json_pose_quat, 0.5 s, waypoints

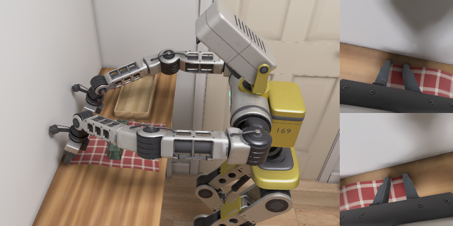R 690 -87 16, 43 1 -90, 1 -100 0, 30. L 686 120 16, 43 1 -90, 1 -100 0, 30. Base. Camera 213 934 952, 9 -76 -64, -99 -11 0
{"right": {"position": [0.690, -0.087, 0.016], "rotation": [0.003, -0.976, -0.007, -0.219], "gripper": 0.030}, "left": {"position": [0.686, 0.120, 0.016], "rotation": [0.002, -0.976, -0.007, -0.220], "gripper": 0.030}, "base": [0.000, 0.000, 0.000]}

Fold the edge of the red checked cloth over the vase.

{"right": {"position": [0.689, -0.084, 0.013], "rotation": [0.002, -0.977, -0.006, -0.215], "gripper": 0.020}, "left": {"position": [0.685, 0.116, 0.013], "rotation": [0.002, -0.977, -0.008, -0.215], "gripper": 0.020}, "base": [0.001, 0.000, 0.000]}
